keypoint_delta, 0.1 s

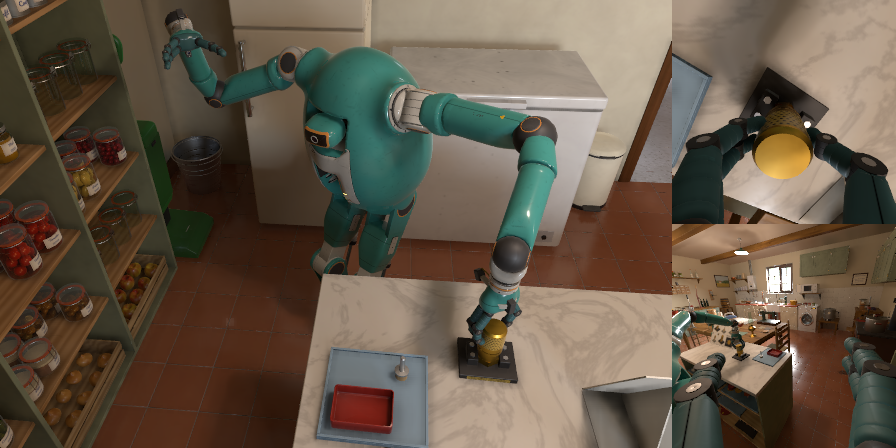R -381 532 1363, 39 7 -92, -92 -1 -39, 126, tips 0 -75 146, 12 74 147, -12 74 147. L 335 945 777, 1 100 1, 92 -1 38, 44, tips 0 31 145, 12 -27 146, -12 -33 146. Base. Camera 1047, -1 63 78, 100 2 0

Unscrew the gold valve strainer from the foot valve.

R500500499500501501500501501 L497499497478500509522500493t500466486i500522493m500530491
